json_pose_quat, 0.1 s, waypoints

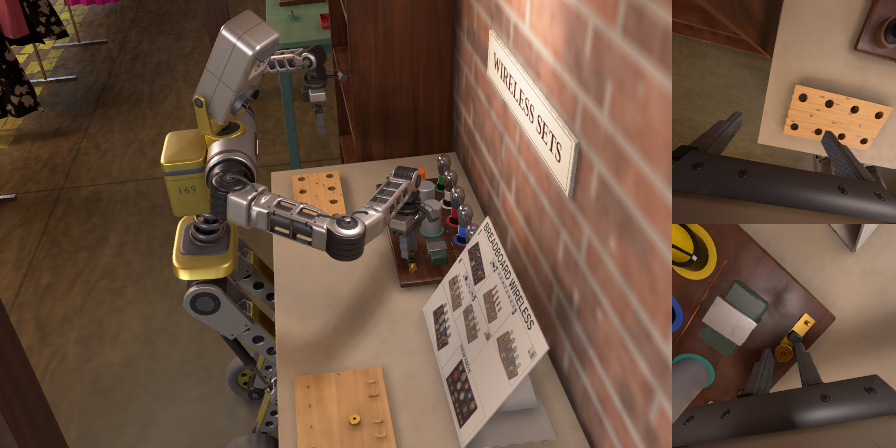R 478 -160 62, 1 -9 -100, -61 -79 6, 30. L 290 370 192, 0 0 -100, 0 -100 0, 110. Base. Camera 242 -1636 1216, 3 82 -58, 99 -9 -7
{"right": {"position": [0.478, -0.160, 0.062], "rotation": [0.039, 0.946, -0.320, 0.017], "gripper": 0.030}, "left": {"position": [0.290, 0.370, 0.192], "rotation": [0.000, 1.000, 0.000, 0.000], "gripper": 0.110}, "base": [0.000, 0.000, 0.000]}

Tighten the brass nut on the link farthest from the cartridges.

{"right": {"position": [0.477, -0.159, 0.062], "rotation": [0.042, 0.998, 0.043, -0.002]}, "left": {"position": [0.291, 0.370, 0.191]}, "base": [0.001, 0.000, 0.000]}
